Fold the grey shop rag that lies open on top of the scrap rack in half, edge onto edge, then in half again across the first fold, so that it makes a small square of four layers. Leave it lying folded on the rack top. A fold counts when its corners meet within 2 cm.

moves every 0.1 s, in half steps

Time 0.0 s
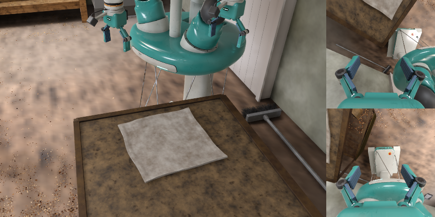C537 R461631512500600500427500569096e458544578 L552609482500600500427500568096e577532547

R500498500500500500497 L500498500500500500497
R501500493498496501500 L493502490498496501500
R502504484492490501492 L481510476494490501491
R503510471486484502500 L468522457490484502500
R502514460484478503493 L458530442486478504493
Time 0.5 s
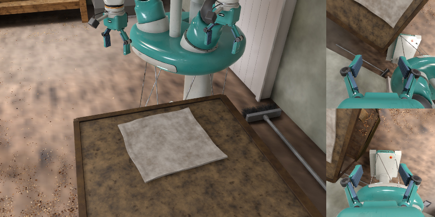C537 R461633507499600493421504562087e458544578 L547613475499600495421503561086e576532542

R505516450482474503500 L449534433484474503500
R506516447478474505492 L445536428482472503493
R505516450478474505500 L445536428480472504500
R505518450478472505492 L447534427480472504493
R505518450477472503500 L446534425480472504500
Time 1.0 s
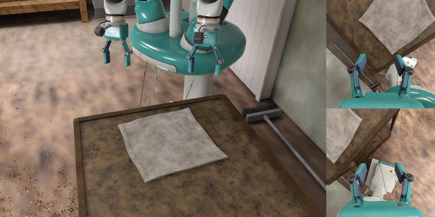C537 R462638493500596473408510538069e458548573 L532623455500598478408509537070e568535524

R505516450477472503493 L446536425482472503493
R505516450478472505500 L445536428482472503500
R505516450478474505493 L447536427480472504493
R505516450477474503500 L447534427480472504500
R505516450479472502493 L447534427480472504492
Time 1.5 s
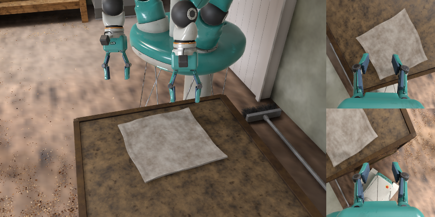C537 R464643479506589455401512510056e457553567 L517634435505593463401510510056e555543507

R505516450479472502500 L447534427480472504500
R507516449477472503493 L446534425480472504493
R507516449478472505500 L448534424482472503500
R505516450478472505493 L449534426482472503493
R505516452478472505500 L447534427479472502500
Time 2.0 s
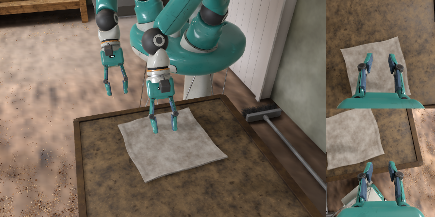C537 R465649465517579441402508482040e454562560 L503644414514586451402506482039e538558492

R505516452478472505494 L447534427479472502494
R505518452478474505500 L452536429482474503500
R508524453480476504500 L458540433484476503500
R509526461486482502500 L472540449487482501500
R507528475 L487536469492490501500
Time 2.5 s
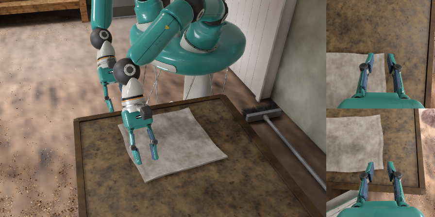C537 R467656453527570434407501462035e452575553 L491656398524580444408501462035e521582483

R505520487496496502500 L500522485
R505506496498498501500
hold
hold
hold
hold
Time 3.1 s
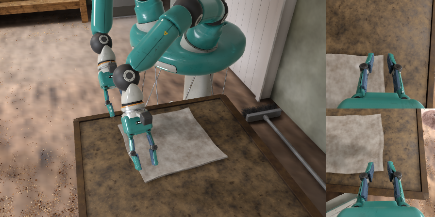C537 R467658452528570434408500461035e452578551 L492658396524579443408500461035e520586482

hold
R503494501 L501494502
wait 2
R501496502
hold
R502500499 L502502499
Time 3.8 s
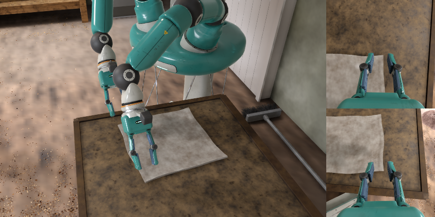C537 R468658452528570434408500461035e453577551 L492658396524579443408500461035e520586482

R505516496 L505516496
R507532491 L507532491
R507538491 L506538489
R504536494 L504538494
R501530497 L501528497
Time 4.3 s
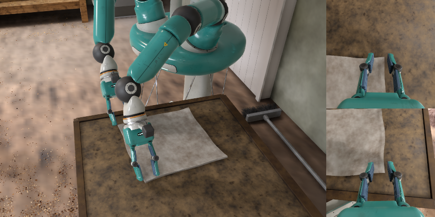C537 R469667450528570434408500461035e453584548 L493667394524579444408500461035e519593480

R503524501500500500496 L503520501498500501496
R505510502 L505510502
R509502505500500500487 L509504505500500500487
R511504504 L511506506
R511504506501500502490 L511504506502500499490
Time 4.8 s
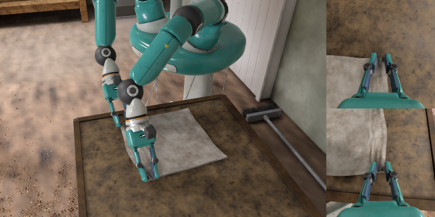C537 R470669451528569433408500461020e454586547 L494669395524578443408500461019e520593480

R514504507501500502490 L513504505503500501490
R513504505500500500492 L513504505501500502492
R509502505500500500495 L509504505500498500495
R506502504 L506504504
hold
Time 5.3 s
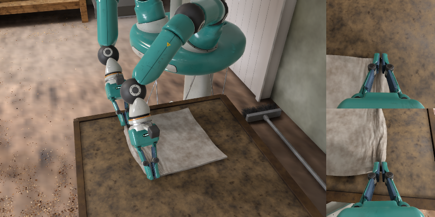C537 R472669451528569433408500462005e455584547 L496669396525578443408500461005e521591480

hold
R503500503 L500500500
R494484501503498501490 L491484499503502501490
R481466497 L479466496501502502500
R465450493502500504500 L460450493497506508500
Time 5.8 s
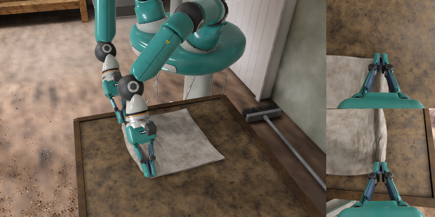C537 R469664451528570434408499461004e454583548 L493664395523579443408499462004e521590480

R450446491501498508500 L444446491495512513500
R436446488503498512500 L431448486493520518500
R429452487506498515500 L424454485492524521500
R426454486505498517500 L419454485491524524500
R431458486504498515500 L422454486491522524500
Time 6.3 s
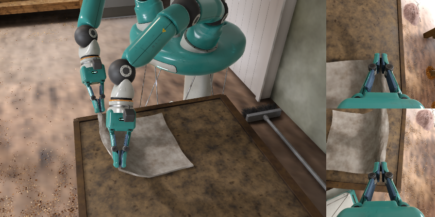C537 R451651447520575437410489459004e450581550 L473652391497576435404479480004e518586483

R443466490504500514500 L439464489493520518500
R457474492502500510500 L457474490493514514500
R481484495 L478484494495508509500
R496492500
hold
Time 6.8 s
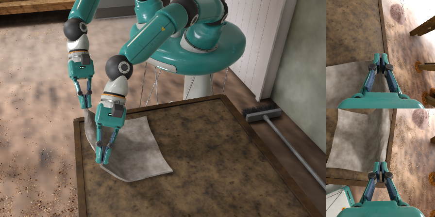C537 R443647445516577438410485458004e449584550 L465647389485573433405471490004e517587483

hold
hold
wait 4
R521496508501496497500 L521496508507504497500
R547496517501492491500 L547494517517508493500
R570494526502488484500 L571492524524510490500
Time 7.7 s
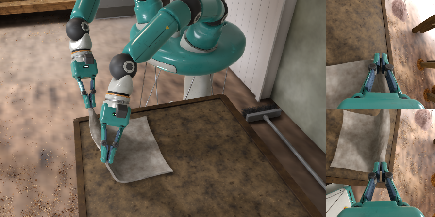C537 R448647447520577439411488456004e449581550 L469647391485577438404474491004e520583483

R584496534503486481500 L584496529528512488500
R584504534505484481500 L585506531528510484500
R583516532507484480500 L582516530525504483500
R575530529507482482500 L575530527522496480500
R565538524508484483500 L568538525517492479500
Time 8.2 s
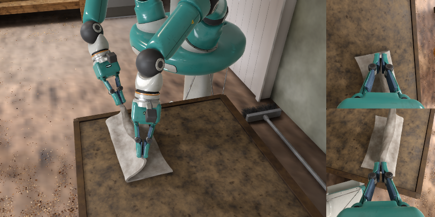C537 R470650455541574447418506443004e452577551 L491651399494591458401490491004e531577482

R553540521505488487500 L554542520512494482500
R542540517502490488500 L542540517506496489500
R532538513499494492500 L532538513504498494500
R522534510496498495500 L524532509501498497500
R517530508494500496500 L518530507
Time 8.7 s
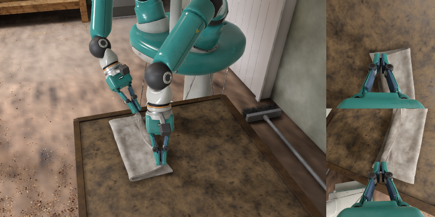C537 R481662459552570451423513438004e453582549 L502662403504593464401500487004e534579480

R512526508494500496525 L514526507500500500524
R507514506 L508514503
R503502503
L501496502
hold
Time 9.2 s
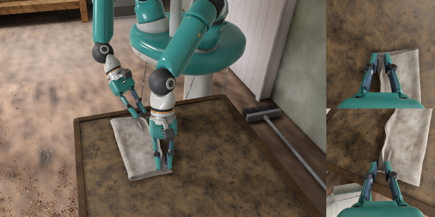C537 R483666460553568449423513437026e452583548 L504666403504593464401500487024e535579480

hold
hold
hold
R496478506 L500474504
R490458511 L499452507
R486442517 L499438509500506500500
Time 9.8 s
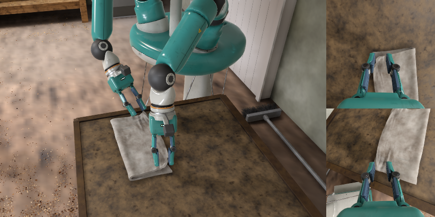C537 R481661461553568449423513437029e452580550 L504661404504593464401500487028e535576481

R483442522 L499440507498516501503
R483458522503502501500 L499458503498526501500
R485476522503504501500 L497480499498532501504
R489484520503504501500 L496492495496536502500
R489488520503504501500 L496494495496538502500
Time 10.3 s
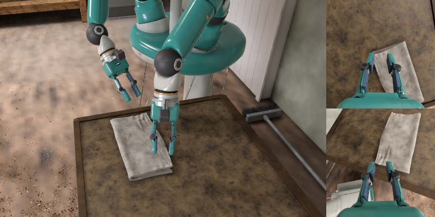C537 R477652467551569449422513439029e449571556 L503653404495592462401499512032e539570483

R489488520503504501500 L498494494496536502500
R490488522503504501500 L498494494497536503503
R489488520503504501500 L496496495497538503500
R489488520504504498500 L496494495496538502500
R487488521 L497494497496536502500
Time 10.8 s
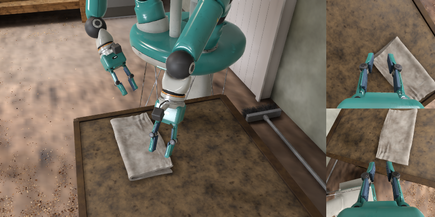C537 R474649472549571449419515443029e447566560 L501652403480591464411498546035e543570483

R487488521503502501500 L498496496496536502503
R489488520503504503500 L497496497496538502500
R489488520503504501500 L497494497496538502500
R489486520503504501500 L498494494496538502500
R489488520503504501500 L496496495497538503504
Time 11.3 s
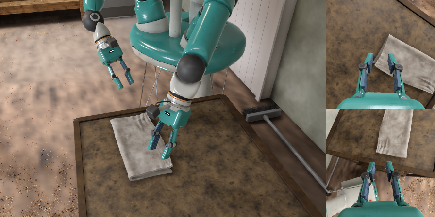C537 R470647478547572449417516446029e446561565 L500651402467590471432499574038e545573481

R489488520503504501500 L496500495497538503500
R489490520503504501500 L496508495496536502500
R493490514 L491520495496524502500
R497494508 L492530497498512501500
L497522497
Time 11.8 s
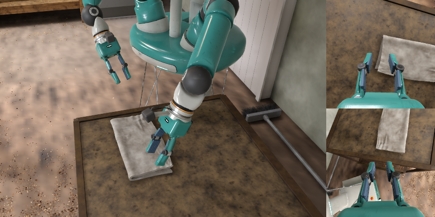C537 R468645482545573449416516449029e445558569 L499656400459588478454500589042e545581477

L499504498
hold
hold
L494516501500502500500
L487536499500504500500
